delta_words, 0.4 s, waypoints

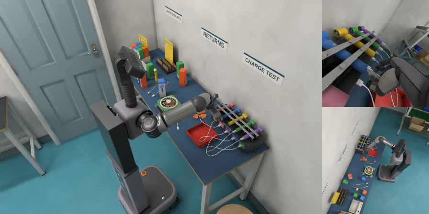R 310 1153 1054, 29 96 8, 39 -4 -92, 2, tips 17 28 90, 17 48 92, 6 38 53, -8 36 47. Base. Camera 1260, -6 69 73, 100 9 0

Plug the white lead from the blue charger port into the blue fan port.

R right 4 down 1 away 3 cw 2 tipright 1 close 1t501511494i501489494m500500500r500499501 B500500500
